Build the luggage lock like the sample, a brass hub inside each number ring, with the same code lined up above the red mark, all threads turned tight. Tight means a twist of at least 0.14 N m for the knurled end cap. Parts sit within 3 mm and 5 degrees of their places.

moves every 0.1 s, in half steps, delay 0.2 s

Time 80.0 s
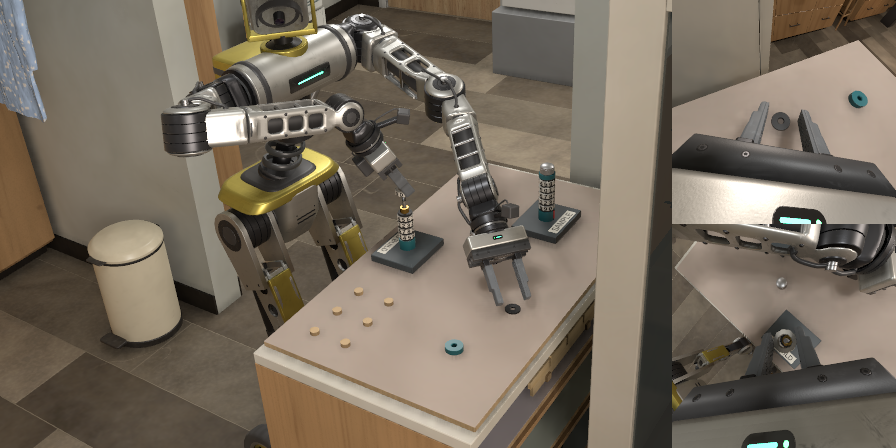C531 R511726653548586516531500405030e419667618 L555758598518562423403500477042e536705709

hold
hold
R500514500 L500508500
R498528501 L500516500
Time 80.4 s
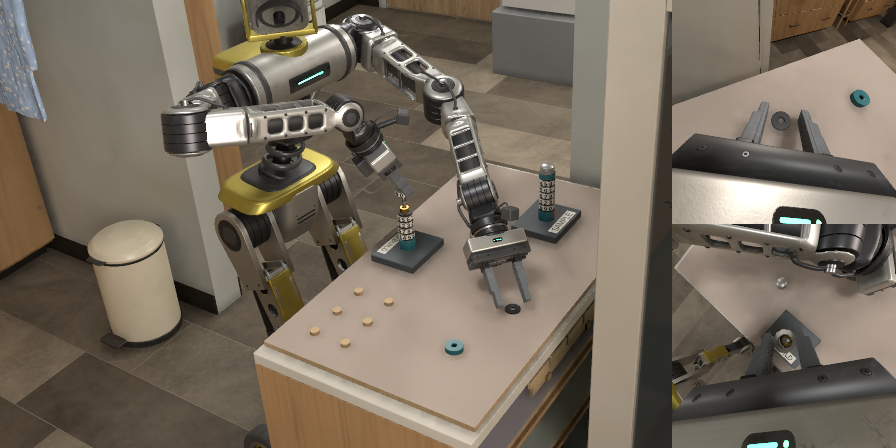C531 R511726653548586516531500405030e419667618 L555759598518561423403500476042e535706709

R498536501 L497516499
R500534500 L500508500
R500528500
R500520500 L500502500
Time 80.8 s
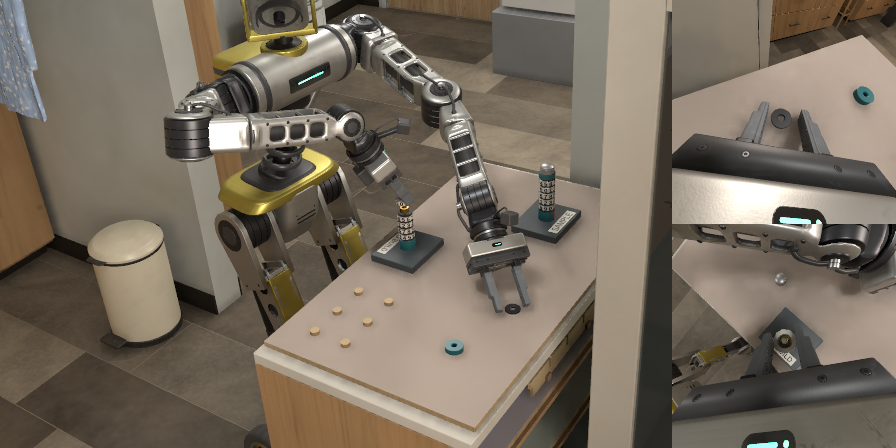C531 R511731653548587516531500405030e419669618 L555761598518561423403500477042e534707708

R500514500
R500510500
R500506500
hold
